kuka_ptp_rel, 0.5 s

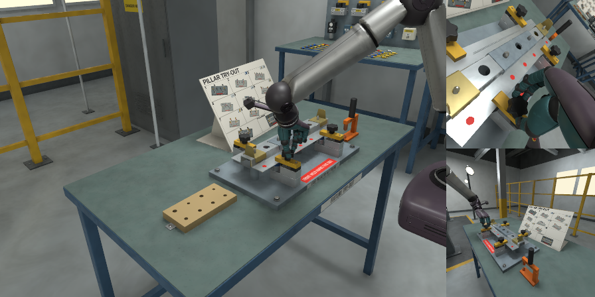R joints -17 30 19 99 -46 75 132, 485 135 107, 0 0 -100, 26 -96 0, 25, tips 3 26 123, 27 65 125, 6 68 126, -11 43 56, -22 42 51. Torso joints 685. Base. Camera -56 916 591, 65 -62 -45, -70 -71 -4

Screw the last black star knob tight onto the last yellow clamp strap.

PTP_REL {A1 0.46, A2 -1.76, A3 0.09, A4 3.03, A5 -3.05, A6 -4.89, A7 -4.06}
GRIP(54.7)
SET_thumb({thumb_x 2.7, thumb_y -21.2, thumb_z 2.1})
SET_index({index_x -0.1, index_y 22.4, index_z 0.5})
SET_middle({middle_x -0.2, middle_y 17.7, middle_z 0.6})
SET_ring({ring_x 0.7, ring_y -2.9, ring_z 5.3})
SET_little({little_x 0.1, little_y -1.7, little_z 4.3})
